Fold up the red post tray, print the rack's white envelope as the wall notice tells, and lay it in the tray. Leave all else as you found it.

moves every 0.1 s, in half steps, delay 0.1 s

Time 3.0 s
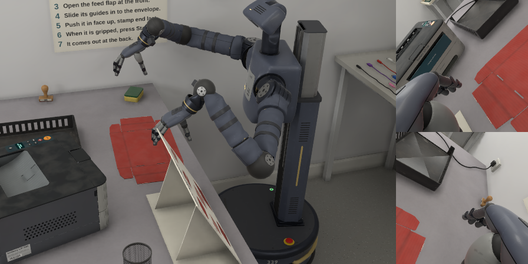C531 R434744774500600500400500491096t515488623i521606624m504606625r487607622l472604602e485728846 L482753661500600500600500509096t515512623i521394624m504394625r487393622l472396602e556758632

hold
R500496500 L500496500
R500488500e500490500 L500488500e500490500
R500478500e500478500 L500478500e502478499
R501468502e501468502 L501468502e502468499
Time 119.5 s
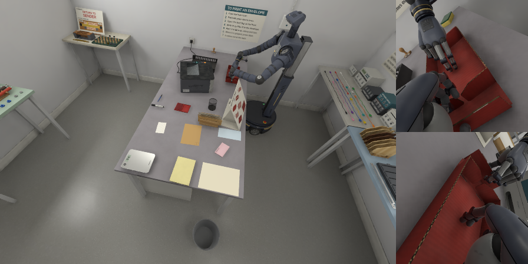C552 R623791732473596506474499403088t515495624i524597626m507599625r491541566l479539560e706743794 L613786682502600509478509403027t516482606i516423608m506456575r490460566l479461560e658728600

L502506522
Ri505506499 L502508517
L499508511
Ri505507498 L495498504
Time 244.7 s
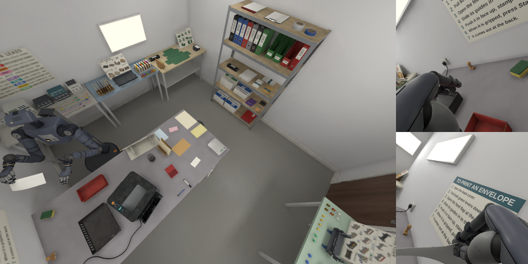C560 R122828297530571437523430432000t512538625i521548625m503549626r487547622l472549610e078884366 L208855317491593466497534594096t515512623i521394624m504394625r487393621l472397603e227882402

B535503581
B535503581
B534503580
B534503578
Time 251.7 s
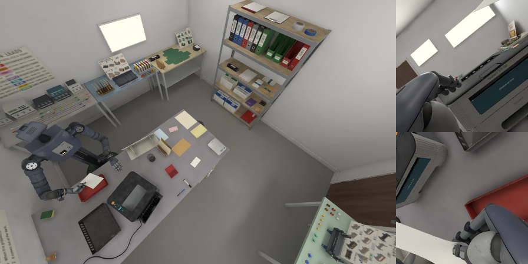C560 R246857302555522581513593466000t514538625i521549625m503549626r487547622l472549610e152872281 L302879345546574451447567551096t515512623i521394624m504394625r487393621l472397603e223892440

R492522503535512510500 L502514482495500494500e504500500
R492518503529510509500 L500512484496502496500
R494512503523508506500 L501510488498502496500
R496510502519506504500 L501508492
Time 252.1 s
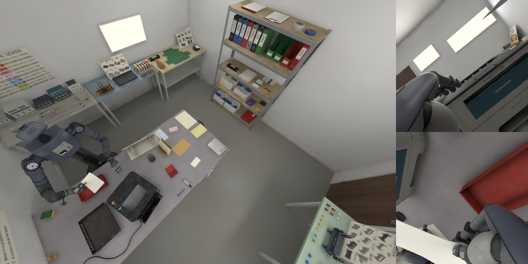C560 R244861303562505579502600492000t514538625i521549625m503549626r487547622l472549610e149877286 L302882341549571449450571550096t515512623i521394624m504394625r487393621l472397603e223892439

L500504496
R498502500502500502500
hold
hold
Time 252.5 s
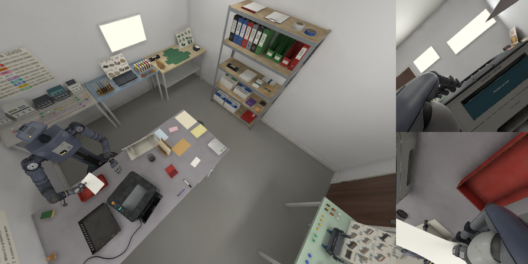C560 R243863303564500577500600500000t514538625i521549625m503549626r487547622l472549610e148879288 L302883340550570449451572550096t515512623i521394624m504394625r487393621l472397603e222892438

hold
Lt509495502i500497499m500498500
Lt538473501i502486493m500491499r500496499l499498499
Lt557442486i504473483m500475493r498485494l497496498
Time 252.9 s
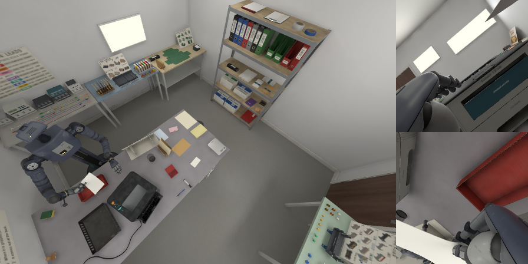C560 R243863303564500577500600500000t514538625i521549625m503549626r487547622l472549610e148879288 L302883340550570449451572550096t517511623i521393624m504393625r487393621l472397603e222892438

Lt547419466i505467474m500463484r497475487l493489492
Lt507415454i504478482m500467480r496474483l490484486
Lt481441465m500484488r497484488l491483483
Lt482474484i501496496m501493493r498492493l494488487
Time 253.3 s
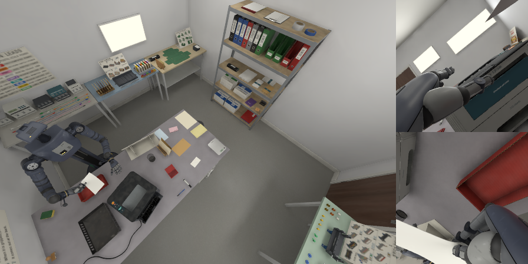C560 R243863303564500577500600500000t514538625i521549625m503549626r487547622l472549610e148879288 L302883340550570449451572550052t580426591i526362603m504355610r484368609l466388597e222892438

Lt488492498i501499499m501500501l498496495
Lt495504507i502505505m500530518r501512509l500503503
Lt490511514i502515512m500587513r504565517l504532519
Lt483517515i502525517m501603468r507598483l512571505
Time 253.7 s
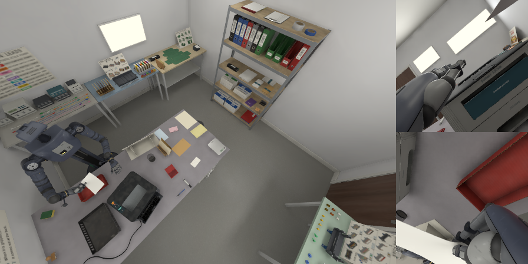C560 R243863303564500577500600500000t514538625i521549625m503549626r487547622l472549610e148879288 L302883340550570449451572550020t558402581i528363605m504371620r483370610l461382591e222892438

Lt477516510i501517511m501568440r506579449l516577468
Lt478509504i501510505m501521452r503533447l510546451
Lt486506500i500504502r501504474l506510464
Lt490507500i500504502m500500495
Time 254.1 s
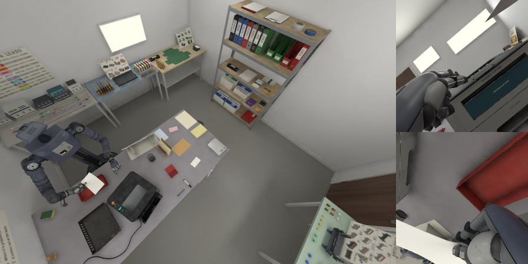C560 R243863303564500577500600500000t514538625i521549625m503549626r487547622l472549610e148879288 L302883340550570449451572550000t543414595i529384619m505460569r490464570l476464568e222892438

Li499505502r500499494l501499496
L507506493t500510500
L517516486t499504500
L526526477
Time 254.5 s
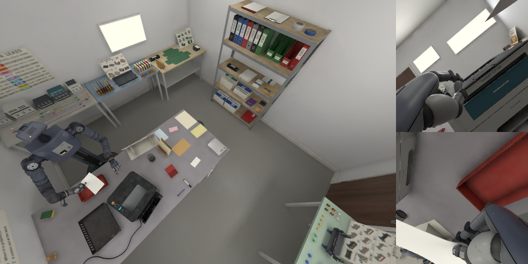C560 R243862303564500577500600500000t514538625i521549625m503549626r487547622l472549610e148879288 L303884339550570449451572550000t533421595i529390621m505460564r490463559l478463555e223892437

L533534470498500498500
L539538466
L539538466
L535532472
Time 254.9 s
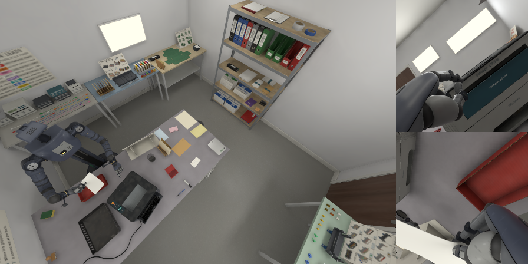C560 R243863303564500577500600500000t514538625i521549625m503549626r487547622l472549610e148879288 L311892332551569448452572549000t532422594i529390621m505460564r490463559l478463555e228890430

L534524478
L526514483
L519510490
L517516492502498502500i499498500
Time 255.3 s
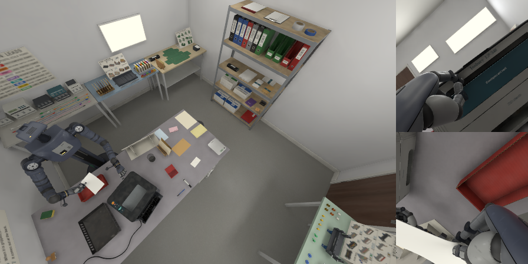C560 R243862304563500577500600500000t514538625i521549625m503549626r487547622l472549610e148879288 L317896328551568447453573549000t532422594i529393622m505460564r490463559l478463555e232888426

L515524492
R508504495 L513530493
L513526493i499497499
L500516502
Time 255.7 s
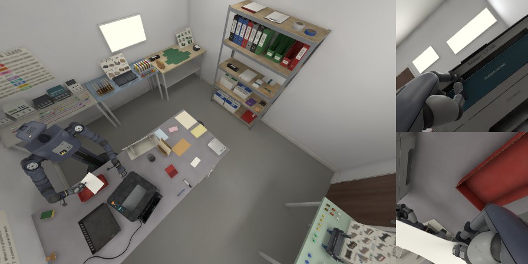C560 R244863303564500577500600500000t514538625i521549625m503549626r487547622l472549610e148879288 L319899327551568447453574548000t532422594i529389621m505460564r490463559l478463555e231888425

L494512505
L490512505
L487512509
L479512512
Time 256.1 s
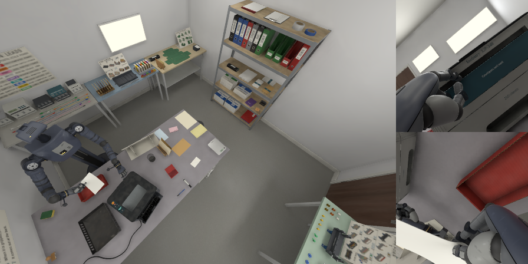C560 R243862303564500577500600500000t514538625i521549625m503549626r487547622l472549610e148879288 L318900328551568448452573548000t532422594i529384619m505460564r490463559l478463555e230889425

L475514515
L477522514i500508503
L481528512i500509504
L483534510i500510504
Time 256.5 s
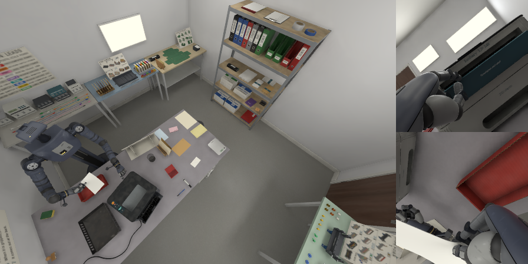C560 R243862303563500577500600500000t514538625i521549625m503549626r487547622l472549610e148879288 L313902330551568448452573548000t532422594i529383618m505460564r490463559l478463555e226891428

L487538509
L487522509i499512505
L481484510i499503501
L481478512i500498499
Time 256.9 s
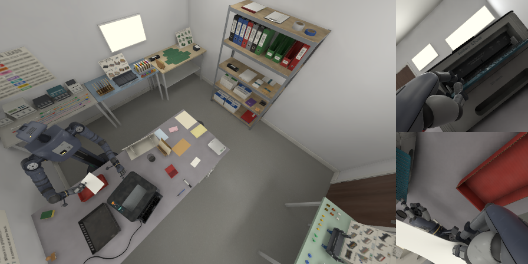C560 R244863303564500577500600500000t514538625i521549625m503549626r487547622l472549610e148879288 L309907332551569448452573549000t532422594i529394623m505460564r490463559l478463555e221892431

Li500496499
L498498502i500497499
hold
hold
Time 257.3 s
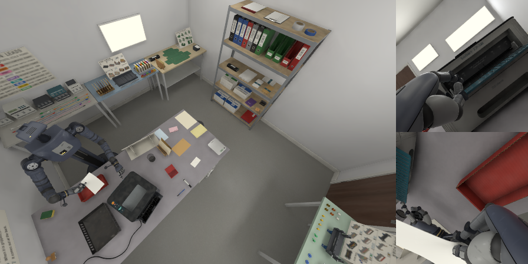C560 R243862303564500577500600500000t514538625i521549625m503549626r487547622l472549610e148879288 L307905334551569449451572549000t532422594i529391622m505460564r490463559l478463555e220893431

hold
R510504517500504500500 L505492508502502502500
R524512534500506500500 L514484517504504504500
R535518551500510500500 L523474526507506507500
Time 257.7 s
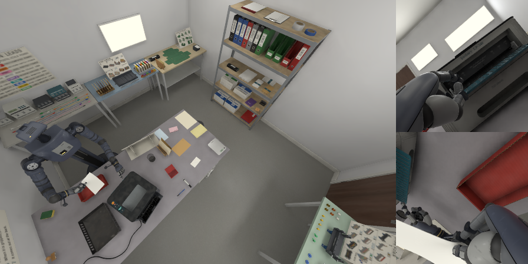C560 R245863305565500576500600500000t514538625i521549625m503549626r487547622l472549610e149880290 L308904335550570449451571551000t532422594i529390621m505460564r490463559l478463555e223892435

R542522560500512500500 L525470532509508509500
R540536558500510500500 L526468534511510509500
R533550549500508500500 L525470532511510509500
R524556534 L523472530511508509500
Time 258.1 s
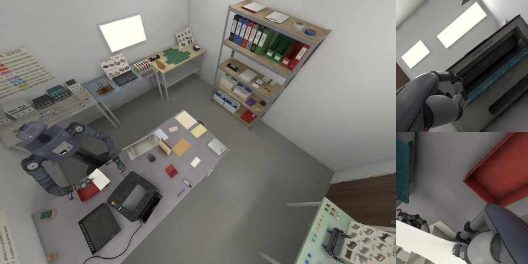C560 R253869316570500572500600500000t514538625i521549625m503549626r487547622l472549610e152884296 L312898341543576451450565557000t532422594i529390621m505460564r490463559l478463555e235887444

R516556522 L521474526509506507500
R510548515 L516480520507504505500
R507532509 L509486513505504506500
R503518506 L505492508
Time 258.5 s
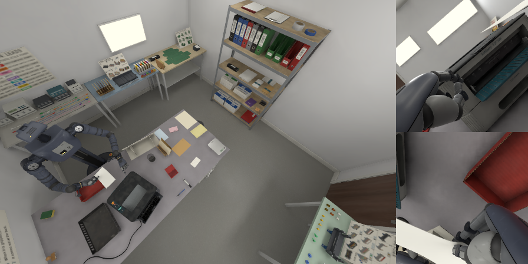C560 R257881322571500570500600500000t514538625i521549625m503549626r487547622l472549610e150887302 L317893347536582455450558564000t532422594i529390621m505460564r490463559l478463555e247878453

hold
hold
hold
hold
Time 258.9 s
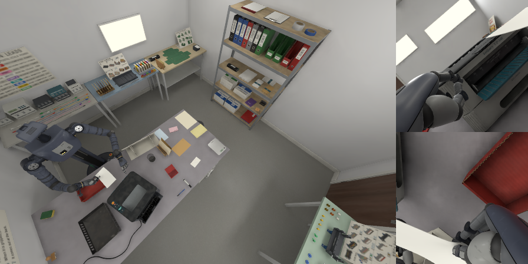C560 R257883323571500570500600500000t514538625i521549625m503549626r487547622l472549610e150888303 L317892348535582455450557565000t532422594i529390621m505460564r490463559l478463555e248877454

hold
R500498498
hold
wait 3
R511510491505492510500
